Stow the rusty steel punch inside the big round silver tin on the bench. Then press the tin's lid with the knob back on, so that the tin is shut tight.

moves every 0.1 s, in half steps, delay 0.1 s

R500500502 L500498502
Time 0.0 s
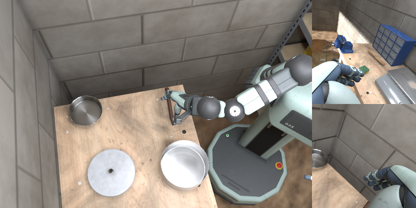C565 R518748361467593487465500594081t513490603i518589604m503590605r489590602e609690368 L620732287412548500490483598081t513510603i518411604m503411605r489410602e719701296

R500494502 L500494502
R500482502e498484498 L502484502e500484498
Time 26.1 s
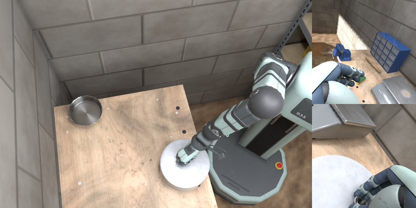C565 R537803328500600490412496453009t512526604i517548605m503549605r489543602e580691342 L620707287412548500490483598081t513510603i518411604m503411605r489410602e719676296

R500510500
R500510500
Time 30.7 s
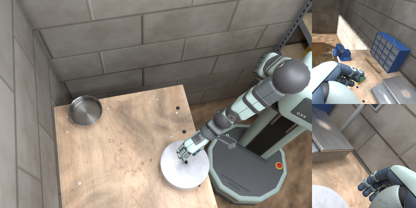C565 R537779328484596480414476455036t513515604i517563605m504563605r489564602e593675353 L620707287412548500490483598081t513510603i518411604m503411605r489410602e719676296

hold
hold
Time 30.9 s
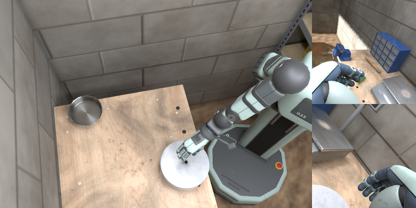C565 R537779328484597480414476455036t513515604i517563605m504563605r489564602e593675353 L620707287412548500490483598081t513510603i518411604m503411605r489410602e719676296

hold
hold
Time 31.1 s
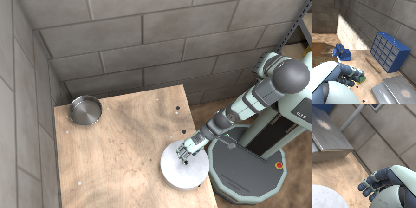C565 R537779328484596480414476455036t513515604i517563605m504563605r489564602e593675353 L620707287412548500490483598081t513510603i518411604m503411605r489410602e719676296

hold
hold
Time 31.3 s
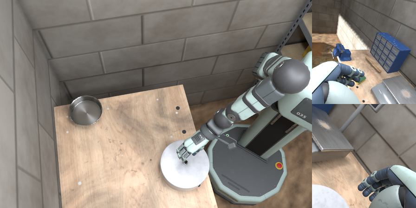C565 R537779328484596480414476455036t513515604i517563605m504563605r489564602e593675353 L620707287412548500490483598081t513510603i518411604m503411605r489410602e719676296

hold
hold
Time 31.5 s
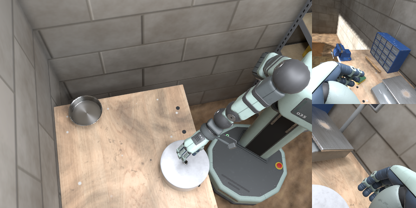C565 R537779328484596480414476455036t513515604i517563605m504563605r489564602e593675353 L620707287412548500490483598081t513510603i518411604m503411605r489410602e719676296

done
